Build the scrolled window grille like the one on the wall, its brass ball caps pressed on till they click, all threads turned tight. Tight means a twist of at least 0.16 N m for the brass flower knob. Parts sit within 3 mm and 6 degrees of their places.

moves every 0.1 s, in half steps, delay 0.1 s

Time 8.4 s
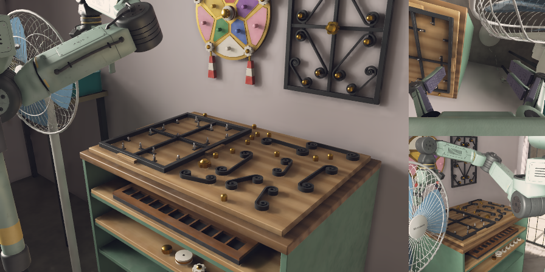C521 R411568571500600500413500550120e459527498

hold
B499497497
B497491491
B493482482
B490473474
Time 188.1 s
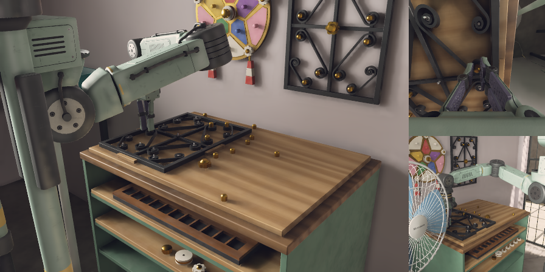C521 R452610557502600499435502576013e501538484

R504504501
R503506499
R500506496
hold
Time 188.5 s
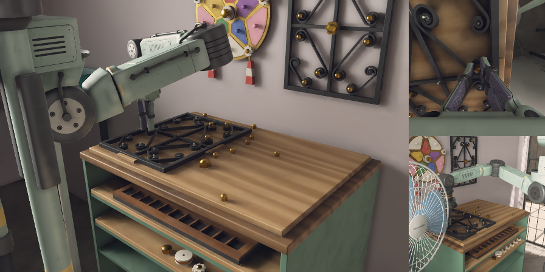C521 R452610557502600501436501577013e502537483

R498504495
hold
R499506497
hold
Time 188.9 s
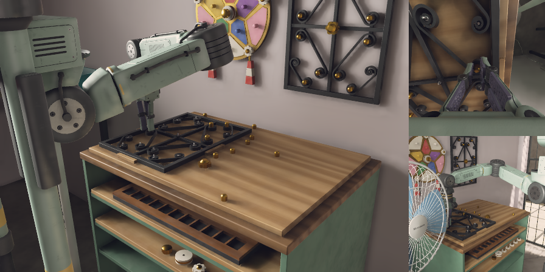C521 R452610557503600501436501577013e502537483

R500506496
R501506496
R502506494
R505506493
hold
R505506491
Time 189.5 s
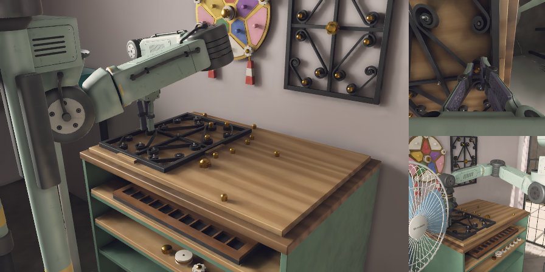C521 R452610557502600502436500577013e502537483

R506506489
R505502491
R504500495
R503500499
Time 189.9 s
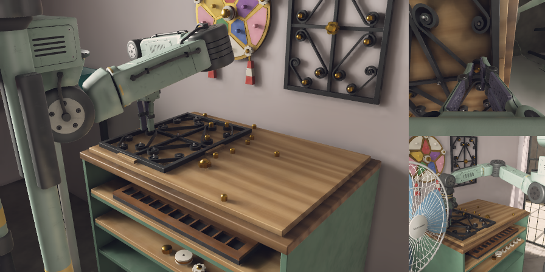C521 R452610557502600502436500577013e502538482

R502502501496500499500
R502504501
hold
hold
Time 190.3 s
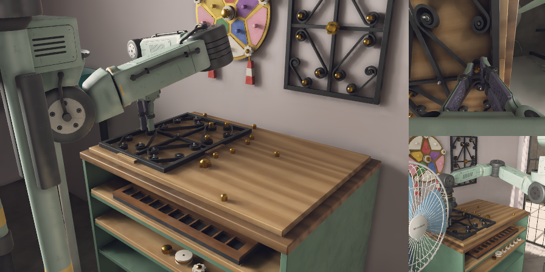C521 R452610557502600500436501577013e502538483

R504504501
R506502502
R505502504
R505502504
R505504504
R505508504
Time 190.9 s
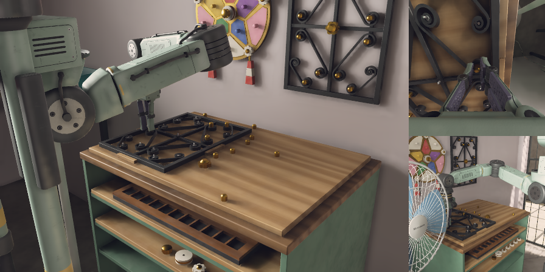C521 R452610557502600500436501577013e502538484

R505512504
R500502500500500500500
hold
hold
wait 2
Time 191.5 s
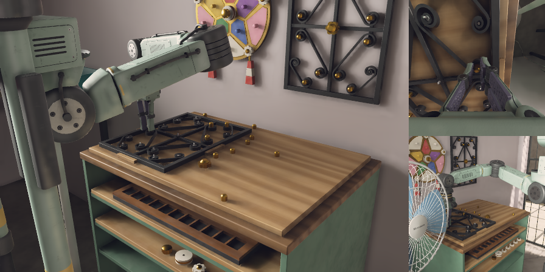C521 R452610557502600500436501577013e502538484

hold
R502500501
R502498501
R499500502
R499502502
R500506500
hold
R502506501
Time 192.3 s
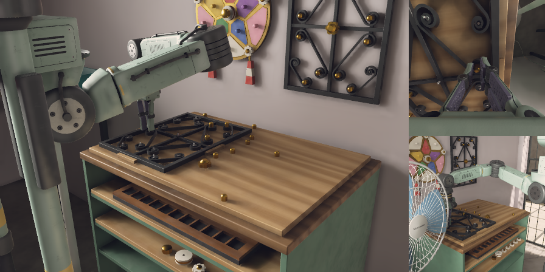C521 R452610557502600500436501577013e502538484

hold
R500506500
hold
R502506501
R503506499
R501504498
R498506499
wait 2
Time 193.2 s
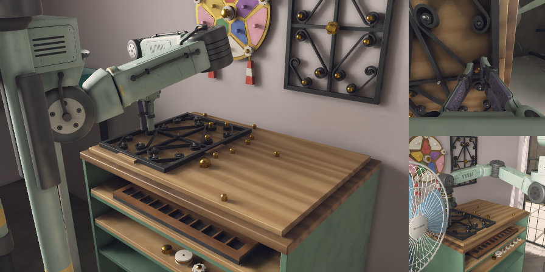C521 R452610557502600500436501577013e502538484

R499504502
R499504504
hold
R501506503
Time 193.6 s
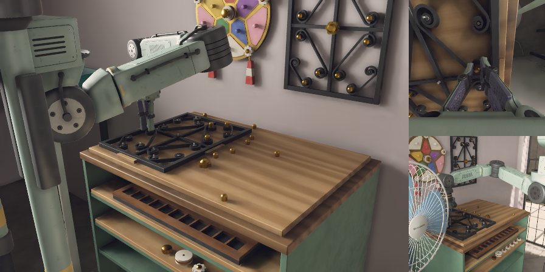C521 R452610557502600499436502577013e502539484

R503506503
hold
R503504503
R504504501
R506506500
R504506500
R503504499
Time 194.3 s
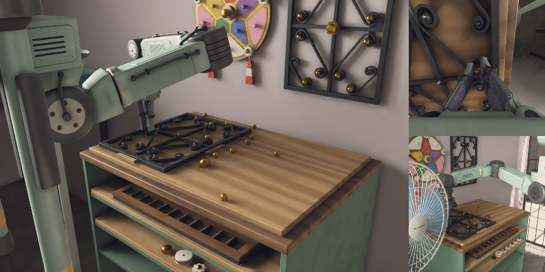C521 R452610557501600500435501576013e502539484

R503504497
R503506497
R501506496
R500506496
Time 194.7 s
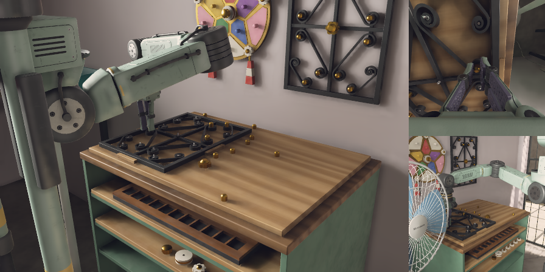C521 R452610557502600500435501576013e502539483

hold
R497506497
R496506499
R494506498
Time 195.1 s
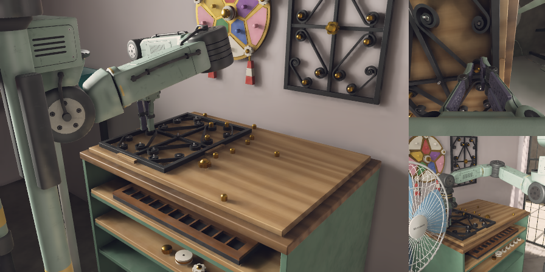C521 R452610557502600501436501577013e502539483

R496506500
R495506502
R494504504
hold
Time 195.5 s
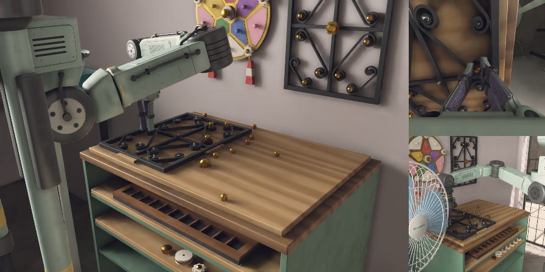C521 R452610557502600500436502577013e502539484

R496506505
R497506507
hold
R497504507
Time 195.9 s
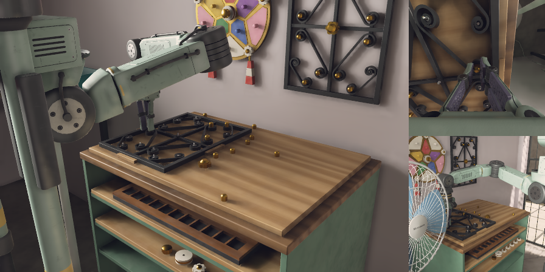C521 R452610557502600499436502577013e501539484

R499504504
R500504500
R501504498502502501500
R500504496
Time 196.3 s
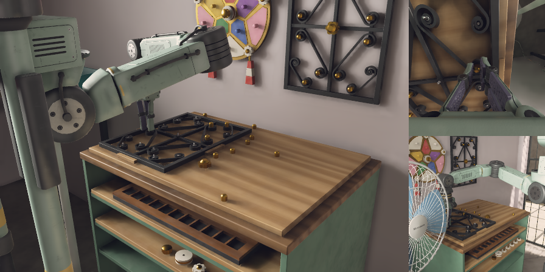C521 R452610557502600499436502577013e502539484

R500506494
hold
hold
R501504498
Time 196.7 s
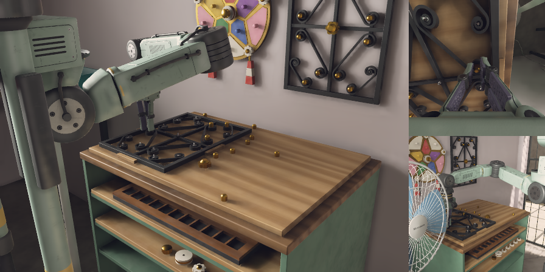C521 R452610557502600501436501577013e502539483

R501506498
R502506494
R504506495
hold
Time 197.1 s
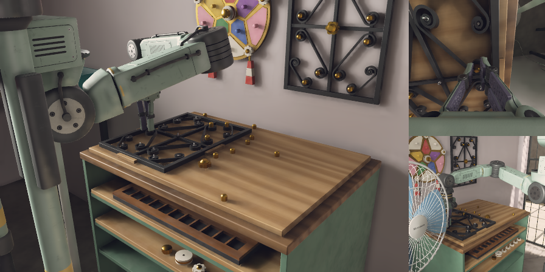C521 R452610557502600501436501577013e502539483

R505506493
R507506492
hold
R500500500500500500500
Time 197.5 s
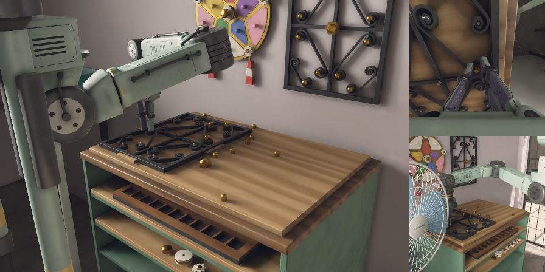C521 R452610557501600501436500577013e502539483

hold
hold
hold
hold
R501500498500500500511
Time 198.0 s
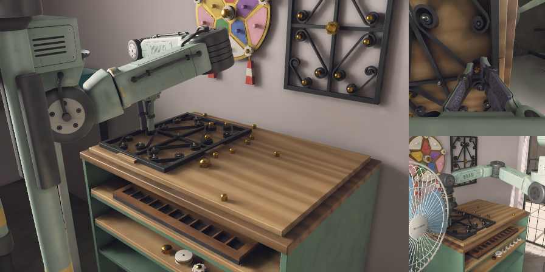C521 R452610557501600501436500577013e503539483

hold
hold
hold
hold
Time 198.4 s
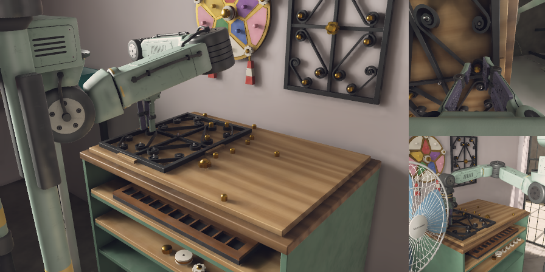C521 R452610557501600501436500577024e503539482

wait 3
R499496502
R499494502
R500494500
hold
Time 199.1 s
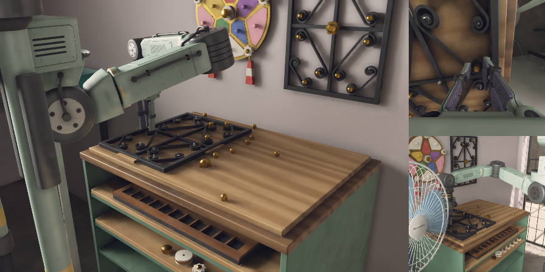C521 R452610557501600501436500577024e502539483

R500500500
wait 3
R500498500
R500494500497500501500
R499488502497500503500
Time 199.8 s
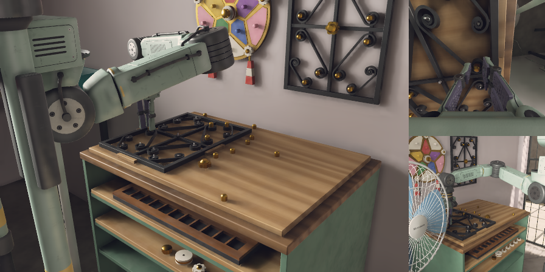C521 R452609557501600501436500577024e502539483

R498484506
R495488513
R490494522
R490506520
